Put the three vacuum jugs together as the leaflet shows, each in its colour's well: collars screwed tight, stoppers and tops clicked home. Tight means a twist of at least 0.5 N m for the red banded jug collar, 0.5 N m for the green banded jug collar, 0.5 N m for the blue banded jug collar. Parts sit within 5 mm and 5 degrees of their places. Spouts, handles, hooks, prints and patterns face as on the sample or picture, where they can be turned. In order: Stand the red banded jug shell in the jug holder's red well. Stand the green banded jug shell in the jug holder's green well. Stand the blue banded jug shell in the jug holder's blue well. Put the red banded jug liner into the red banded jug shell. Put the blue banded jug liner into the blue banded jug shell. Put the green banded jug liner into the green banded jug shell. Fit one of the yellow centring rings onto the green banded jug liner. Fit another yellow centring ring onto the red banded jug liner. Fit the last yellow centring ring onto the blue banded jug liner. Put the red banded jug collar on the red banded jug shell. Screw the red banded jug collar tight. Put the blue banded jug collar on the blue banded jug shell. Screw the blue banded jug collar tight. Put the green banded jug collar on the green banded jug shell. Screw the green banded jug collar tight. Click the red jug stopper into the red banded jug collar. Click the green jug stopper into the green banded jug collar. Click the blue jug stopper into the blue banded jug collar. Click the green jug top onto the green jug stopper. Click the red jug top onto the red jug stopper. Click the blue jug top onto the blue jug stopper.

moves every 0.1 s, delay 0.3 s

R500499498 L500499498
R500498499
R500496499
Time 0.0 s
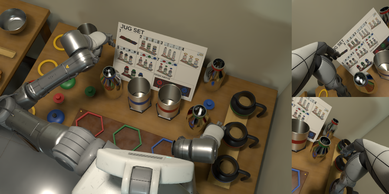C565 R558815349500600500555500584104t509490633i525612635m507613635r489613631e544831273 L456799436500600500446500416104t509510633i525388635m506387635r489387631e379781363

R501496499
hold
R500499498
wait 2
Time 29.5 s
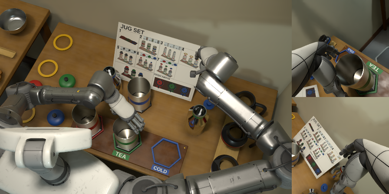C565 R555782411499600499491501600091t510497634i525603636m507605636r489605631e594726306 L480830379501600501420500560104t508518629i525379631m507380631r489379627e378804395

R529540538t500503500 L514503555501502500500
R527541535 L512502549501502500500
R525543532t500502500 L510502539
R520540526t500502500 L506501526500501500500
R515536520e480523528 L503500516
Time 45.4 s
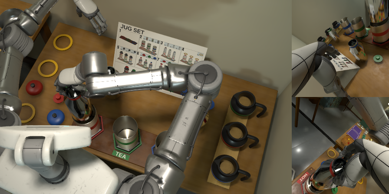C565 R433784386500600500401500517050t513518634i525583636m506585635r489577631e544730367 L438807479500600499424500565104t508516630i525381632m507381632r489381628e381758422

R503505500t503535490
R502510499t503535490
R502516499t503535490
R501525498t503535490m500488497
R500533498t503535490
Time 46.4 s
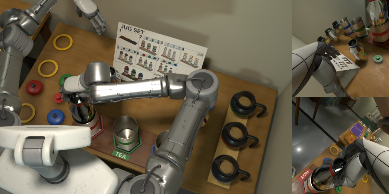C565 R434806386501600500401501517050t513518634i525583636m506585635r489578631e544746366 L438807479500600499424500565104t508516630i525381632m507381632r489381628e381758422

R501535498t503535490
R501525498t503535490
R500516498t503535490
R500509498t503535490
R500505499t501522496i498486498m500492499
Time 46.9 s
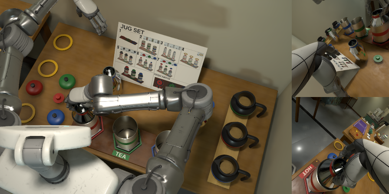C565 R434826386501600500401501517050t513518634i525583636m506585635r489578631e543762363 L438807479500600499424500565104t508516630i525381632m507381632r489381628e381758422

Rt500504500i500498500m500499500
Rt500499500i500501500m500501500r500501500
hold
Rt500500499i500501500m500501500r500502500
Ri500501500m500501500r500502500
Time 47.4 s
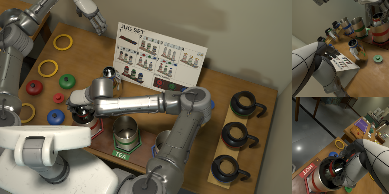C565 R434829386500600500401500517053t513516634i525584636m506586636r489578631e542764362 L438806479500600499424500565104t508516630i525381632m507381632r489381628e381758422

Rt500497500i500504500m500504500r500504500
R501499498t499493500i500507500m500507500r500510500
Rt498490500i500509500m500509500r500514500
Rt499491500i500509500m500509500r500513500
Rt499496500i500505500r500508500
Rm500502500
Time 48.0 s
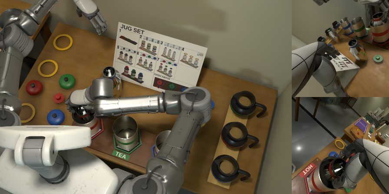C565 R434829386500600500401500517068t512509634i525592636m507593636r489589632e543764362 L438807479500600499424500565104t508516630i525381632m507381632r489381628e381758422

Rt500501500m500499500
Rm500498500
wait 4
R502500498
hold
hold
hold
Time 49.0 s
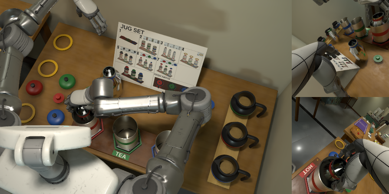C565 R434829386500600500401500517076t511505634i525597636m507597636r489597632e543764362 L438807479500600499424500565104t508516630i525381632m507381632r489381628e381758422

R502494498 L502499494t500497502i500504502m500504502r500503502
R504487498 L504501488t501494504i500507504m500507503r500507503
R510481498 L508504480t501491503i500510503m500510502r500510503
R519479498 L512506473t502489502i500511502m500510501r500510501
R533479498 L516510464t502489501i500509500m500510500r500510500
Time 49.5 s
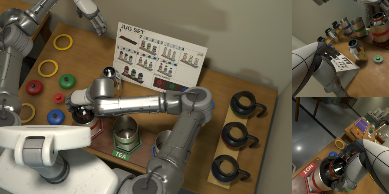C565 R435827386500600500401500517076t511505634i525597636m507597636r489597632e544762362 L439807477499600500424500565104t508514632i525385634m507385634r489384630e380759421

R546482499e538470484 L519513457t501495500i500509500m500510500r500510500
R556490499e544471476 L522517450500499499500t500499500i500505500m500505500r500505500
R561498499e543475471 L524519447t500498500i500505500m500505500r500505500
R563502498499500500500e542476467 L523519449t501495500
R564504498 L520517453
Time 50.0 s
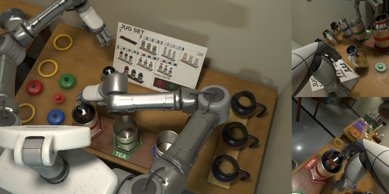C565 R454818386500600501401500517076t511505634i525597636m507597636r489597632e560750355 L447813459499600500423499564085t510501634i525401635m507401635r489400631e370769416

R567504499 L517514461t500499500
R569504499 L513511469t500495500i500504500m500502500
R568504499 L509507478t500498500i500500501m500500501
R565504499 L506504486i500499500m500499500
R564503499 L503502493m500499500
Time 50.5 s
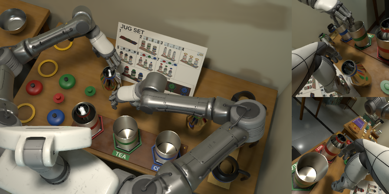C565 R488820386499600500401499517076t511505634i525597636m507597636r489597632e580739336 L457822437500600500423500564076t511496634i525404635m507404635r489403631e366779410

R564503500
R563504500e514498471
R563504499e510499476
R563503499e509502477
R561504499e506504483
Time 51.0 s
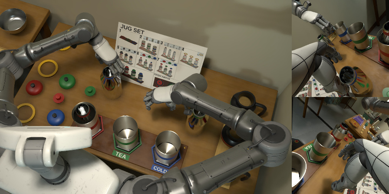C565 R522822386499600500401499517076t511505634i525597636m507597636r489597632e590735317 L459823433500600500423500564075t511494634i525404635m507403635r489403631e366781409

R555504499500500500500e504506487
R546502500e502504493
R532501499
R518500499
R507499499
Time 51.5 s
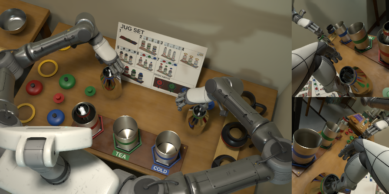C565 R552824386499600501401499517076t511505634i525597636m507597636r489597632e594737307 L459823433500600500423500564075t511494634i525404635m507403635r489403631e366780409

R501499499
hold
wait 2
R499500500
R498500501 L499499500
hold
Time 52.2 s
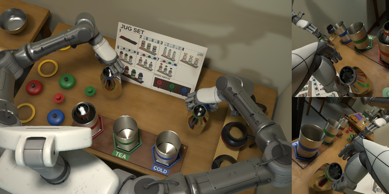C565 R557824386499600500401499517076t511505634i525597636m507597636r489597632e594737306 L459823433500600500423500564075t511494634i525404635m507403635r489403631e366781409

L499500500
hold
L499499499
L499499499
L499502499
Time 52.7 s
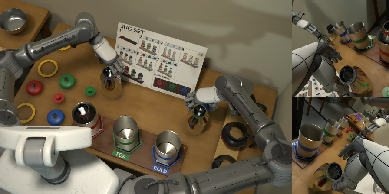C565 R557824386499600500401499517076t511505634i525597636m507597636r489597632e594737307 L459823434500600500423500564075t511494634i525404635m507403635r489403631e367781409

L498505499
L498510499
L498514499t500498500i500503500m500502500r500502500
L499517499t501495500i500506500m500505500r500506500
L499517499t501492500i500509500m500508500r500509500
L499513499t502490500i500510500m500510500r500510500
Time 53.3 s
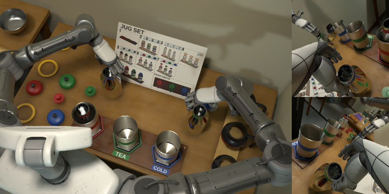C565 R557824386499600500401499517076t511505634i525597636m507597636r489597632e594737307 L458828434500600500423500564074t511494634i525404635m507403635r489403631e366782408

L499508499t502489500i500511500m500511500r500510500
L500503499t502490500i500510500m500511500r500510500
Lt500497500i500502500m500501500r500505500
R499499499 Lt501482497i499508498m500503498
Lt503468493i498514497m500507498
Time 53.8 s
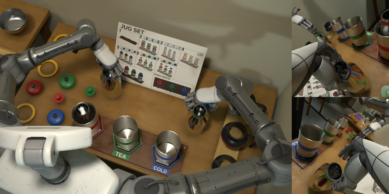C565 R557824386499600500401499517076t511505634i525597636m507597636r489597632e594737307 L458834433500600500423500564052t513484634i525417635m507416636r489418631e367785407

Lt503465491i498518497m500510498
L500494498t503465490i498521495m499513497
L501488496t503465490i498523495m499514497r500503500
L505477492t503466491
L509468486t503466490
L515459479t503465490i498522495m500514497
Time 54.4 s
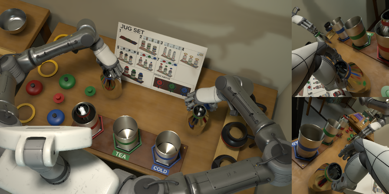C565 R557824386499600500401499517076t511505634i525597636m507597636r489597632e594737307 L459832433500600500423500564049t513481634i525417635m506415635r489421631e367784407

L520454473t503465490
L525452467t503465490
L527454465t503465490
L528455464t503465490
L527455464t502465490
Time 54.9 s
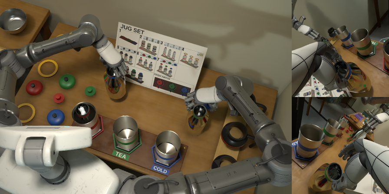C565 R557824386499600500401499517076t511505634i525597636m507597636r489597632e594737307 L468811422500600501423500564049t513481634i525417635m506415636r489423631e370779411

L527456462t502465490
L528459462t502465490
L530466460t502465490
L532473458500500499500t502465490
L534482455t502465490
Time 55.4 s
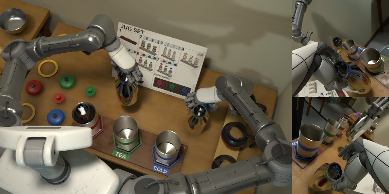C565 R557824386499600500401499517076t511505634i525597636m507597636r489597632e594737307 L483789403500600500423499564049t513481634i525417635m506415636r489423631e385771418

L535490453t502465490
L537497451t502465490
L537500451t502465490
L537502451t502465490
L536503453t502465490
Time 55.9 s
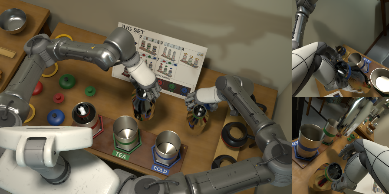C565 R557824386499600500401499517076t511505634i525597636m507597636r489597632e594737307 L501781379500600501423499564049t513481634i525417635m506415636r489423631e408768418

L530504459t502465490
L524504467t502465490
L516503477t502465490
L509502486t502465490
L503501494t502465490
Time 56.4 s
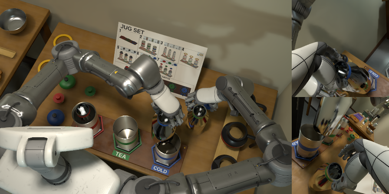C565 R557824386499600500401499517076t511505634i525597636m507597636r489597632e594737307 L519783357499600501423499564049t513481634i525417635m506415636r489423631e431769411

Lt502465490
Lt501465490
Lt501465490
L499498499t501465490
Lt501465490
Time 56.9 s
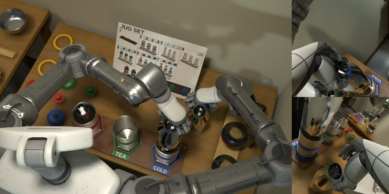C565 R557824386499600500401499517076t511505634i525597636m507597636r489597632e594737307 L522784353500600500423500564049t513481634i525417635m506415636r489423631e434769409

L498499500t501465490
L498502500t501465490m500514496
L498506500t501465490
L498510500500500499500t501465490
L498517500t501465490e495516495
L498526499t501465490
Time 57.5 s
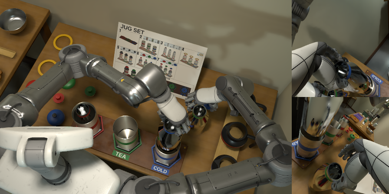C565 R557824386499600500401499517076t511505634i525597636m507597636r489597632e594737307 L522785353500600500423500564049t513481634i525417635m506415636r489423631e434770409

L499534499t501465490
L499541499t501465490
L498545499t501465490
L498546500t501465490
L498543500t501465490
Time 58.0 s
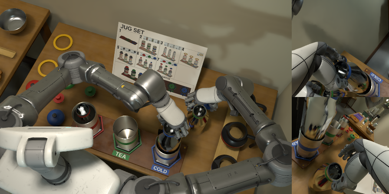C565 R557824386499600500401499517076t511505634i525597636m507597636r489597632e594737307 L522799354501600500423501564049t513481634i525417635m507415636r489423631e430781406

L498540499t501465490
L498533499t501465490
L498524499t501465490
L499514499t501465490
L499508499t501465490
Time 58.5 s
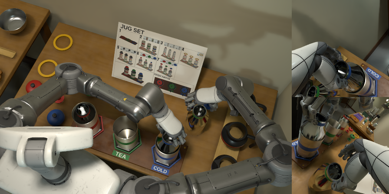C565 R557824386499600500401499517076t511505634i525597636m507597636r489597632e594737307 L522823354501600500423500564049t513481634i525417635m507415636r489423631e424792401

L499503499t500482497i499511499m500507499
Lt500499500i500501500m500501500
Lt500501500i500499500m500499500r500499500
L498499500
Lt500499500i500499500m500499500r500498500
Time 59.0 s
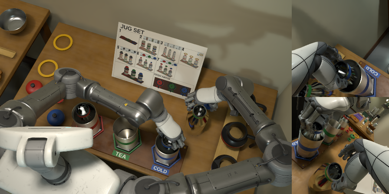C565 R557824386499600500401499517076t511505634i525597636m507597636r489597632e594737307 L522829353501600500423501564050t513482634i526417636m507415636r489423631e423794399

Lt500500499i500499500m500499500r500498500
Lt499504500i500495500m500495500r500494500
Lt499508500i499491500m500491500r500488500
Lt498509500i499490500m500490499r500486500
Lt499508500i499492500m500493500r500488500
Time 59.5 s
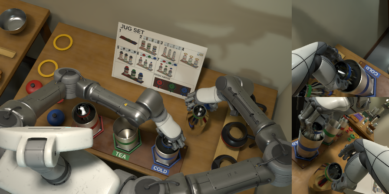C565 R557824386499600500401499517076t511505634i525597636m507597636r489597632e594737307 L522829354501600500423501564055t513484634i526414636m507412636r489420631e423794399

Lt499504500i500497500m500497500
Lm500501500
hold
hold
R499501500
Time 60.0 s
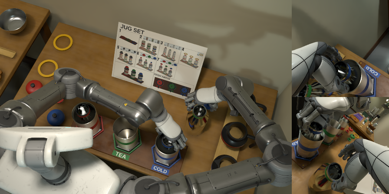C565 R557824386499600500401499517076t511505634i525597636m507597636r489597632e594737307 L522829354501600500423501564076t511495634i525403636m507402635r489403631e423794399

R498504500
R498510500499501499500
R499514499t500502501m500498500r500499500
R499516499t501506501i499497500m500495500r500495500
R498514499t501509500i499493500m500492500r500492500
R498511500t501509500i500490500m500490500r500490500
